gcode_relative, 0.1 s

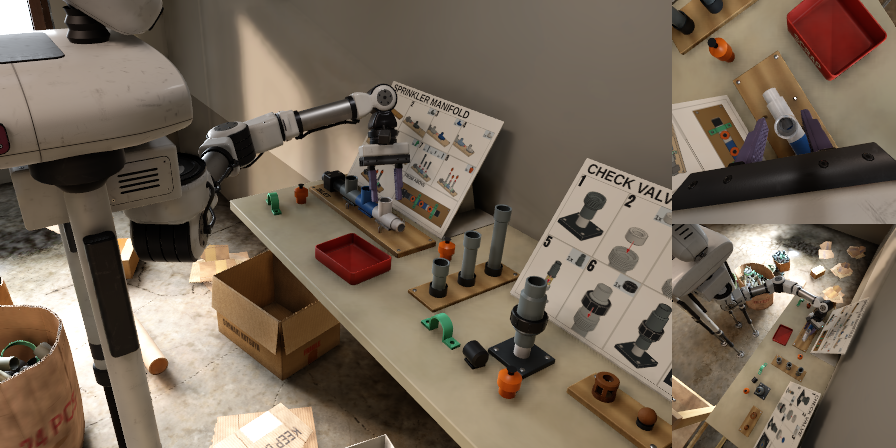R 783 145 91, -14 -38 -91, -94 34 0, 47. Base. Camera 38 -832 664, 47 75 -47, 85 -52 1

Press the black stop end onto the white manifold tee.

G91 G1 X-6.4 Y-19.2 Z7.7 A0.0 B0.0 C0.9 S50.0
